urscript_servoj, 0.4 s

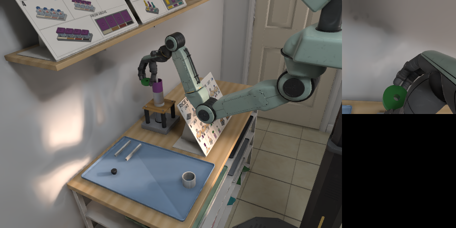R joints 0 51 105 0 -111 21, 757 37 340, 18 22 -96, 95 -28 11, 51, tips 19 20 149, 31 89 150, 8 90 150, -13 51 67. Torso joints 555. Base. Camera -70 902 877, 53 -66 -53, -80 -59 -6
servoj([-0.0068, 0.8940, 1.8326, -0.0006, -1.9299, 0.3665])
rq_move(143)
set_thumb([0.019, 0.020, 0.149])
set_index([0.031, 0.089, 0.150])
set_middle([0.008, 0.090, 0.150])
set_ring([-0.013, 0.051, 0.067])
set_torso([0.555])
set_base([0.000, 0.000, 0.0000])

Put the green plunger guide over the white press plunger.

servoj([0.1545, 1.0186, 1.6214, 0.1294, -1.9371, 0.3154])
rq_move(176)
set_thumb([0.021, 0.030, 0.148])
set_index([0.030, 0.084, 0.149])
set_middle([0.008, 0.085, 0.149])
set_ring([-0.013, 0.051, 0.068])
set_base([0.000, 0.000, 0.0003])
